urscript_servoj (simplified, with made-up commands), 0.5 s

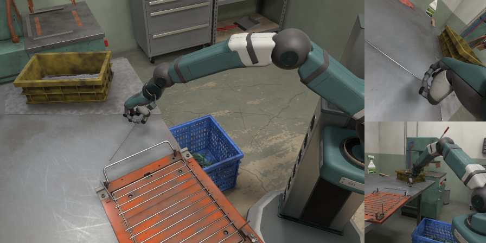R joints 87 49 69 27 8, 122 -721 21, 8 2 -100, -5 -100 -2, 0, tips 18 41 106, 20 54 107, 6 45 63. Torso joints 480. Camera 765 -302 704, -69 -27 -67, -34 94 -2
servoj([1.5126, 0.8492, 1.1965, 0.4688, 0.1375])
rq_move(255)
set_thumb([0.018, 0.041, 0.106])
set_index([0.020, 0.054, 0.107])
set_middle([0.006, 0.045, 0.063])
set_torso([0.480])

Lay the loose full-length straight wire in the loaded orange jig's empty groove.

servoj([1.5197, 0.8148, 1.1590, 0.5718, 0.3751])
set_thumb([0.020, 0.053, 0.098])
set_index([0.021, 0.042, 0.100])
